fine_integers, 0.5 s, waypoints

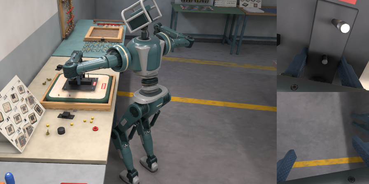R 294 -455 186, 0 0 -100, 71 70 0, 110. L 351 329 107, -1 -1 -100, -70 71 0, 56. Base. Camera -1156 1284 1030, 60 -63 -50, -71 -70 4
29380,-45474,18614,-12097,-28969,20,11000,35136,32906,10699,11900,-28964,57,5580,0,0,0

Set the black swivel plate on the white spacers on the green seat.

29316,-45519,18605,-12098,-28969,6,11000,35131,32920,10919,11982,-28944,94,4352,0,-6,0
